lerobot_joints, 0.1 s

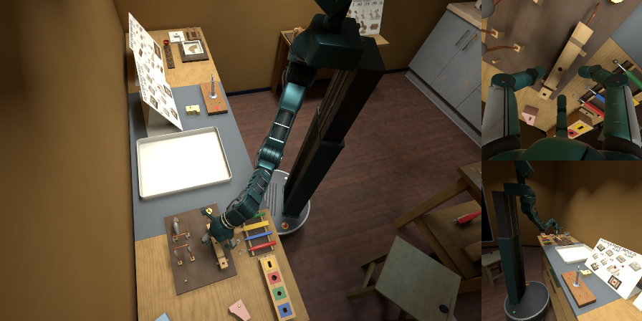R joints -74 43 64 -32 -73 -136, 306 547 903, 10 6 -99, -86 -49 -12, 62, tips 0 -40 152, 34 20 153, -34 20 152. Torso joints 671. Base. Camera 242 840 1863, 2 -58 -82, -99 -13 6
{"j1.pos": -74.2, "j2.pos": 42.9, "j3.pos": 64.5, "j4.pos": -32.3, "j5.pos": -73.0, "j6.pos": -135.6, "grip.pos": 42, "thumb_x.pos": 0.0, "thumb_y.pos": -39.5, "thumb_z.pos": 152.2, "index_x.pos": 34.1, "index_y.pos": 19.7, "index_z.pos": 152.6, "middle_x.pos": -33.9, "middle_y.pos": 19.6, "middle_z.pos": 152.2, "t1.pos": 670.7, "forward.pos": 0.0, "left.pos": 0.0, "turn_left.pos": 0.0}

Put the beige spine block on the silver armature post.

{"j1.pos": -74.2, "j2.pos": 42.8, "j3.pos": 64.1, "j4.pos": -32.4, "j5.pos": -72.6, "j6.pos": -135.3, "grip.pos": 42, "thumb_x.pos": 0.0, "thumb_y.pos": -38.9, "thumb_z.pos": 152.2, "index_x.pos": 33.7, "index_y.pos": 20.0, "index_z.pos": 152.6, "middle_x.pos": -33.5, "middle_y.pos": 19.2, "middle_z.pos": 152.0, "t1.pos": 670.6, "forward.pos": 0.2, "left.pos": 0.0, "turn_left.pos": 0.0}
